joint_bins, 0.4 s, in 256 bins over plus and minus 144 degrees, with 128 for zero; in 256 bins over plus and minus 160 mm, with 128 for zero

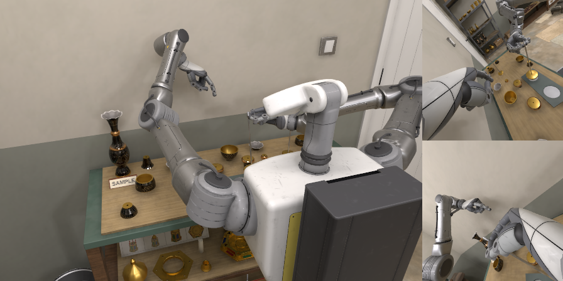R joints 87 77 -81 139 161 26 28, 537 -36 1094, -4 100 0, 100 4 0, 0, tips 18 42 122, 19 57 123, 7 49 67, -11 47 60. L joints 90 31 -27 54 95 -106 -45, 738 109 1131, 0 0 -100, 5 100 0, 0, tips 27 -85 102, 31 -118 131, 6 -43 71, -11 -41 63. Torso joints 607. Base. Camera -466 381 1593, 85 -23 -48, -27 -96 -3

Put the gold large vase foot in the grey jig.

133 119 123 125 124 131 132 0 128 128 128 128 128 128 128 128 128 128 128 128 128 128 128 128 128 128 128 0 128 128 128 128 128 128 128 128 128 128 128 128 127 128 128 128
